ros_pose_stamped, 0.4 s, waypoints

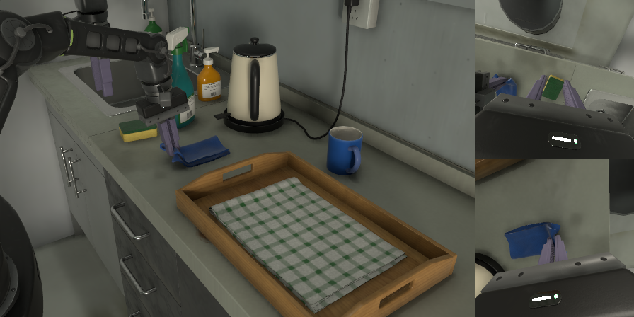R 558 152 41, 14 0 -99, -99 2 -14, 6. L 469 338 161, 0 0 -100, -1 100 0, 42. Camera 115 -796 599, 48 72 -49, 83 -56 -1
right_pose: {position: {x: 0.5582, y: 0.1522, z: 0.0410}, orientation: {x: -0.698, y: 0.712, z: -0.050, w: 0.050}}
right_gripper: {position: 0.0058}
left_pose: {position: {x: 0.4688, y: 0.3383, z: 0.1610}, orientation: {x: 0.005, y: -1.000, z: 0.002, w: 0.000}}
left_gripper: {position: 0.0417}

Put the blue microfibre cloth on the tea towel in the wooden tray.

right_pose: {position: {x: 0.6315, y: 0.1377, z: 0.1791}, orientation: {x: -0.689, y: 0.702, z: -0.130, w: 0.127}}
right_gripper: {position: 0.0009}
left_pose: {position: {x: 0.4682, y: 0.3382, z: 0.1614}, orientation: {x: 0.005, y: -1.000, z: 0.001, w: 0.000}}
